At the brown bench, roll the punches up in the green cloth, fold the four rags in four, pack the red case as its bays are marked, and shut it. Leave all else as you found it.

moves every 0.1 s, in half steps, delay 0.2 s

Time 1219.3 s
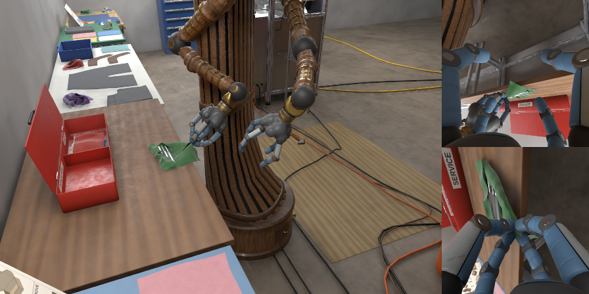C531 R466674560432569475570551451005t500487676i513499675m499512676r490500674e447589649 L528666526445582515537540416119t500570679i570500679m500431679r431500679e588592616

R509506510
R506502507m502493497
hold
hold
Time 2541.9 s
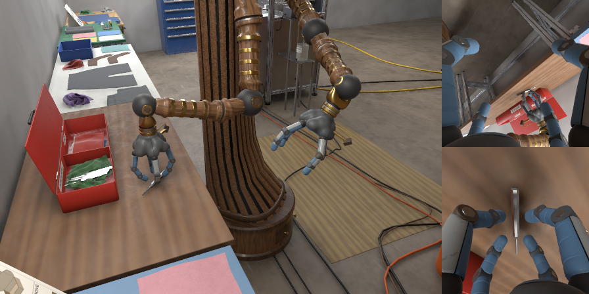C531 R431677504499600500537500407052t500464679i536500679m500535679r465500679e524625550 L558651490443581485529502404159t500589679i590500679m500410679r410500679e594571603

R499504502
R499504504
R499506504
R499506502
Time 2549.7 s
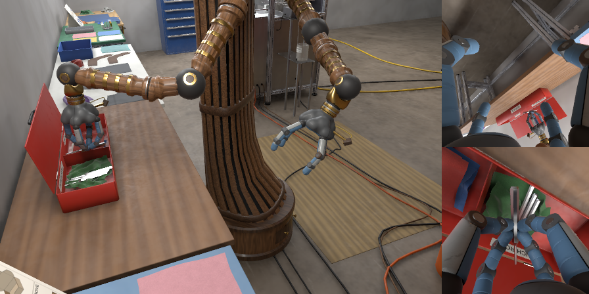C531 R364655524499600499506499400013t500483674i516502675m503515674r484496675e470596528 L558651490443581485529502404159t500589679i590500679m500410679r410500679e594571603

R500524504493504497500
R498522506493504497500
R499522504491504495500
R499520504491512495500
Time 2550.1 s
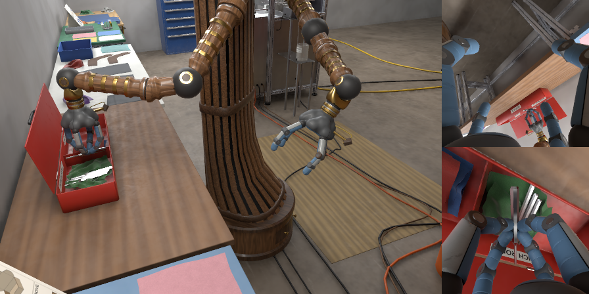C531 R364660524502600494503494400013t500483674i516502675m503515674r484496675e467595529 L558651490443581485529502404159t500589679i590500679m500410679r410500679e594571603

R500518506491520495500
R502516505490522492500e488488498
R502516505490524492500e486488497
R500516504492524493500e487490500
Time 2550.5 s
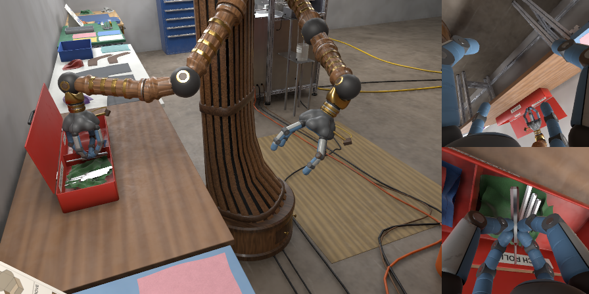C531 R364665524505599487492488401013t500483674i516502675m503515674r484496675e465595531 L558651490443581485529502404159t500589679i590500679m500410679r410500679e594571603

R500516506492524493500
R498520506489516494500
R498524506489510494500
R500524506489508494500
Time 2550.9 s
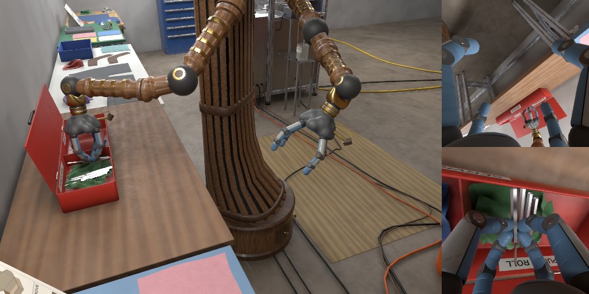C531 R364669524508598479474482405013t500483674i516502675m503515674r484496675e463593530 L558651490443581485529502404159t500589679i590500679m500410679r410500679e594571603

R500522504489506494500
R499518502
R499510504
R500506504498500499500
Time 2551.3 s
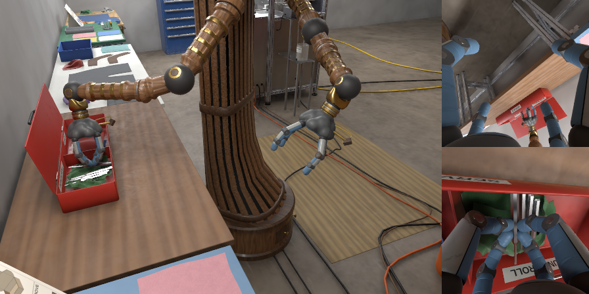C531 R364675524511595472468476408013t500483674i516502675m503515674r484496675e460593533 L558651490443581485529502404159t500589679i590500679m500410679r410500679e594571603

R501506503
hold
R499500502
hold
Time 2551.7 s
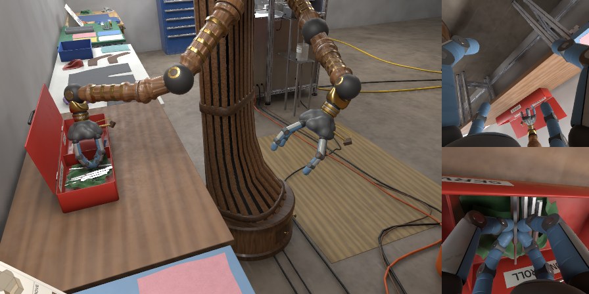C531 R364677524511595471468476408013t500483674i516502675m503515674r484496675e459594534 L558651490443581485529502404159t500589679i590500679m500410679r410500679e594571603

Rt500505498m497491495r510504494
Ri491498495r510504495
Rt500502500i495498497m497496498r505504497
Rt500494503i505497502m497505502r496504502
Rt500489504i512497504m497513504r488503504
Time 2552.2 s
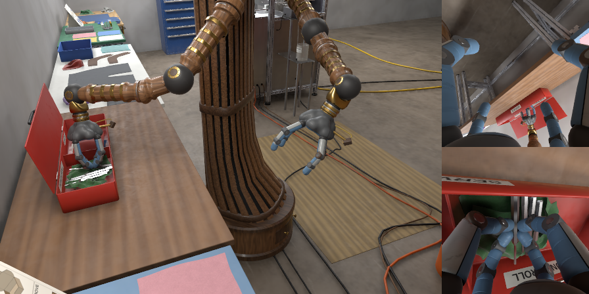C531 R364677524511595471468476408012t500483674i516503675m503515674r484496675e459594534 L558651490443581485529502404159t500589679i590500679m500410679r410500679e594571603

Rt500488504i513498504m497514504r487503504
Rt500493502m499510503
Rt500497501i505500501
R499498502t500498500i503500500m500503500r497500500
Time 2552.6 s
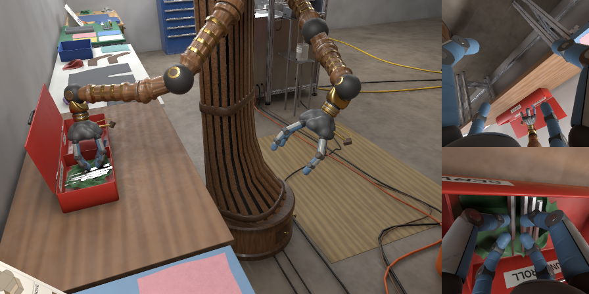C531 R364677524511595471468476408035t500472679i527500678m500527678r473500678e459594534 L558651490443581485529502404159t500589679i590500679m500410679r410500679e594571603

R499494502t500497500i503500500m500502500
R500482504t500498500
R500470506502500501500
R497458507509500504500
